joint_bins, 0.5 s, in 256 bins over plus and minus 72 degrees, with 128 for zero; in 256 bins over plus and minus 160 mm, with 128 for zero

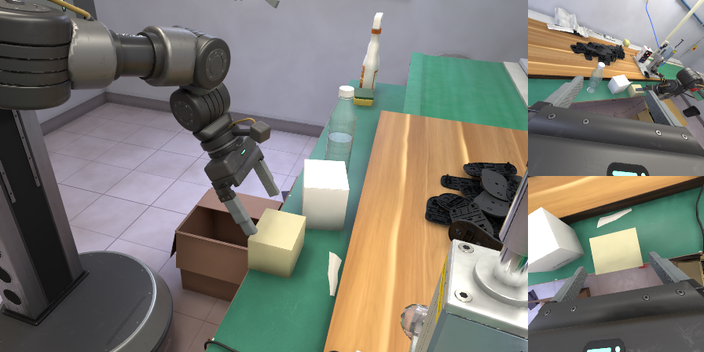R joints 84 13 -100 87 -69 -35 -20, 635 -89 102, 51 0 -86, 0 -100 0, 110. L joints 41 101 -44 141 -14 -11 -67, 462 351 375, 81 -48 -34, -42 -88 24, 110. Torso joints 714. Camera 821 -629 521, -27 80 -53, 94 33 2

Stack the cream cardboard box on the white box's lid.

121 126 124 112 143 129 112 255 128 128 128 128 128 128 128 255 128
